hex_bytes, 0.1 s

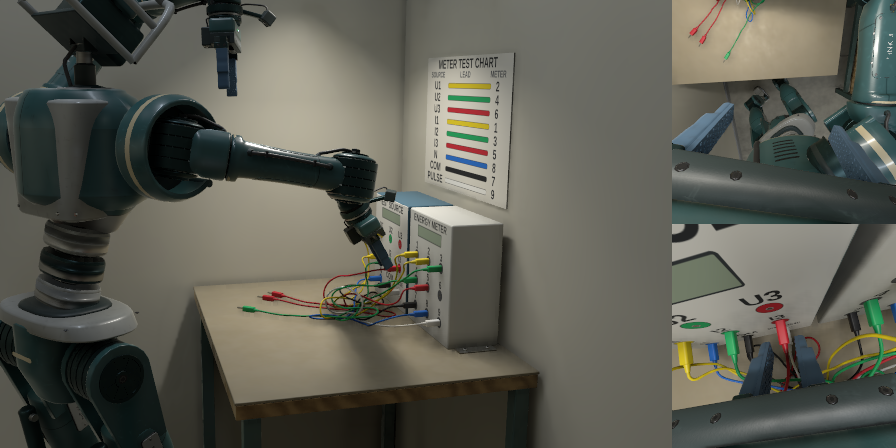R 114 403 1682, 48 87 14, 27 1 -96, 26. L -209 14 1499, 5 99 -14, 1 -14 -99, 110. Base. Camera 520, 0 19 98, 100 -1 0

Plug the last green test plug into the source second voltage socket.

7597D570D8517E9788C3F800800800800800800000800800800
